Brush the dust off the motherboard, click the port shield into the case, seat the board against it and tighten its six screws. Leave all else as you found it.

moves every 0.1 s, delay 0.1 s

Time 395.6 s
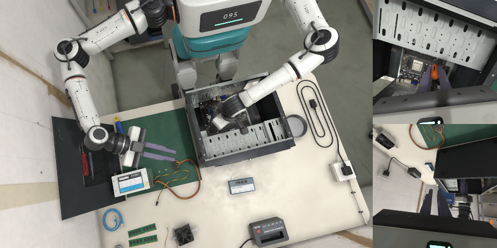C577 R488696270584553484518500598016e405660351 L539738309500600500440500420020e597639346

L500501500500443500500
L500501499500447500500
L500500500501467500500
L500500500500488500500
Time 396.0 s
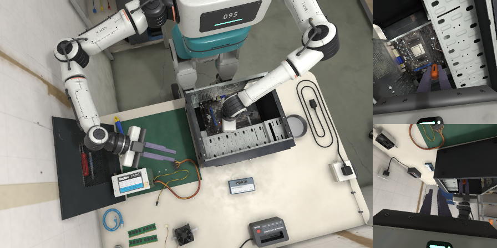C577 R488696270584553484518500598016e405660351 L539739309500600500516500401020e595636346

hold
hold
L500501500500504500500
L500503501500508500500
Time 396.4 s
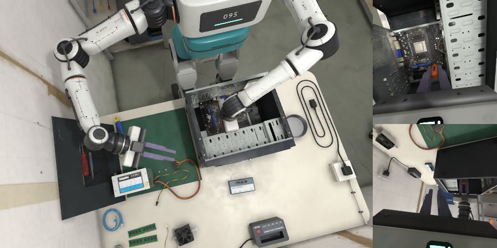C577 R488696270584553484518500598016e405660351 L539739309500600499520499402020e595636346

L502502502500510500500
L503502503501510500500
L499502501501509499500
L495502497501509499500
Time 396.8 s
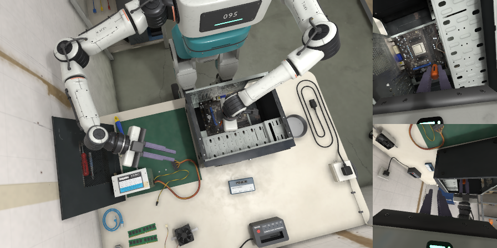C577 R488696270584553484518500598016e405660351 L540739310499600499506500400020e595637346

L499502498500509500500
L506502501500509501500
L502502502500510500500
L495502502500510499500
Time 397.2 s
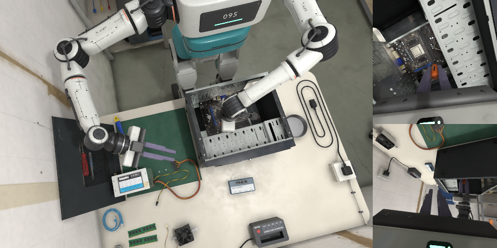C577 R488696270584553484518500598016e405660351 L540739309499600500492500400020e596638346

L497502500500509500500
L504502498500509501500
L503502501500509501500
L497502504500509499500
